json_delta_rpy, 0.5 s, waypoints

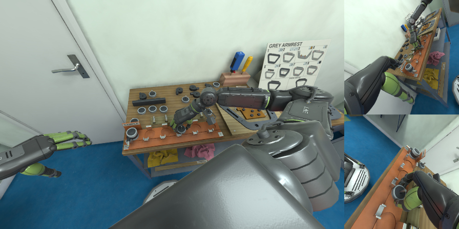R 330 -237 33, -2 -1 -100, 37 93 -1, 42, tips 16 19 124, 24 76 125, 7 77 125, -10 43 56, -22 42 51. L 335 170 196, 10 -29 -95, -33 89 -31, 96, tips 15 12 123, 21 -106 124, 4 -106 125, -13 -107 122, -28 -104 102. Base. Head -30 52. Camera 86 -38 553, 53 -31 -79, -50 -87 0

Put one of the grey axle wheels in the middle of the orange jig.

{"right": {"position": {"x": 0.0, "y": -0.1, "z": 0.5}, "grip": 0.53, "thumb": {"thumb_x": -0.2, "thumb_y": -5.4, "thumb_z": -0.1}, "index": {"index_x": 0.2, "index_y": 6.1, "index_z": 0.0}, "middle": {"middle_x": -0.1, "middle_y": 5.1, "middle_z": 0.2}, "ring": {"ring_x": -0.1, "ring_y": 0.3, "ring_z": -0.4}, "little": {"little_x": 0.7, "little_y": -0.8, "little_z": 0.8}}, "left": {"position": {"x": 0.3, "y": -0.1, "z": -0.1}, "rotation": {"roll": 0.1, "pitch": 0.1, "yaw": 0.8}}, "base": {"forward": -0.2, "left": -0.1, "turn_left": 0.0}}
